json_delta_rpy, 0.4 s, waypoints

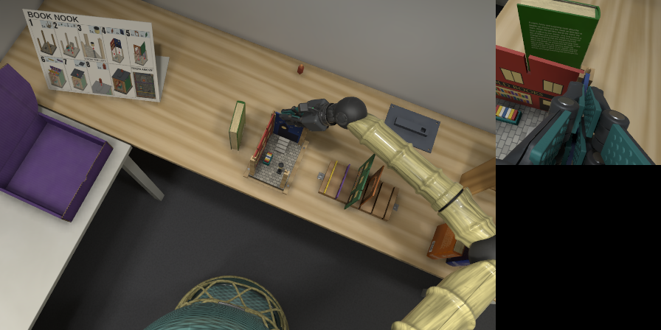R 769 -11 196, 9 68 -73, 99 -14 -1, 3. Base. Camera 251 -23 1332, 28 8 -96, 27 -96 0

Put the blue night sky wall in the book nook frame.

{"arm": {"position": {"x": 0.3, "y": -0.5, "z": -6.6}, "rotation": {"roll": 0.0, "pitch": 0.0, "yaw": -0.1}, "grip": 0.00}, "base": {"forward": 0.1, "left": 0.0, "turn_left": 0.0}}
